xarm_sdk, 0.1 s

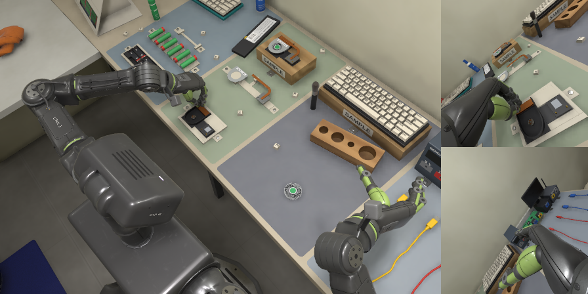R 456 -276 286, 76 60 -24, 56 -80 -24, 96, tips 15 -12 123, 21 106 124, 4 106 125, -13 107 122, -28 104 102. L 421 328 43, 6 -5 -100, -99 12 -7, 0, tips 15 -43 124, 24 -52 125, 6 -51 125, -10 -41 61, -21 -40 55. Base. Camera 3 -397 1067, 29 46 -84, 73 -68 -12
right.set_servo_cartesian([456.2, -275.5, 285.8, -134.8, -70.4, -8.6])
right.set_gripper_position(850)
right.move_thumb(14.9, -12.0, 123.1)
right.move_index(21.1, 105.7, 124.2)
right.move_middle(3.9, 106.3, 125.3)
right.move_ring(-12.6, 106.7, 121.6)
right.move_little(-28.2, 104.4, 102.2)
left.set_servo_cartesian([421.3, 327.8, 42.7, -176.1, -2.5, -97.2])
left.set_gripper_position(0)
left.move_thumb(15.0, -43.0, 124.3)
left.move_index(23.7, -52.4, 125.4)
left.move_middle(6.1, -51.4, 125.3)
left.move_ring(-9.6, -41.0, 60.7)
left.move_little(-21.2, -40.2, 54.8)
base.move(0.0, 0.0, 0.0)

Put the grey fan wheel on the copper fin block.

right.set_servo_cartesian([456.4, -275.6, 285.7, -134.6, -70.4, -8.8])
left.set_servo_cartesian([421.5, 328.1, 45.5, -176.1, -2.5, -97.2])
left.move_thumb(15.0, -46.6, 123.2)
left.move_index(23.4, -51.1, 124.9)
left.move_middle(6.3, -49.4, 124.1)
left.move_ring(-9.8, -40.2, 61.1)
left.move_little(-20.9, -40.2, 54.9)
base.move(0.0, 0.2, 0.0)
